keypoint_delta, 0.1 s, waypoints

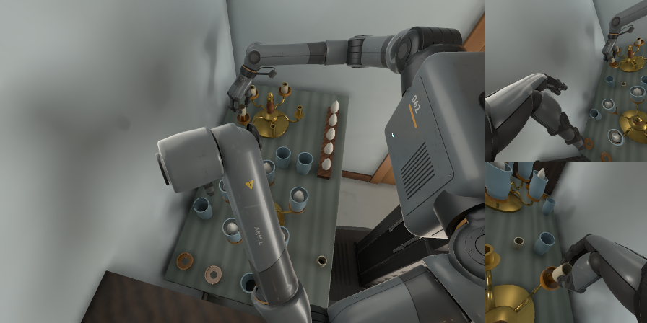R -74 848 765, 0 100 -1, -76 -1 -65, 22, tips 17 27 124, 25 65 125, 6 66 124, -14 43 57. L -141 494 284, 0 100 1, 55 1 -83, 96, tips 17 13 122, 29 -106 123, 6 -107 125, -13 -40 67. Base. Camera 1018, -7 86 51, 100 8 0

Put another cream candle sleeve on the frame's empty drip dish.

R500512500489500490511500510t501515496i499491497m500493497r500500500 L501500499497500500499499502t500500500r500500500 B500500500
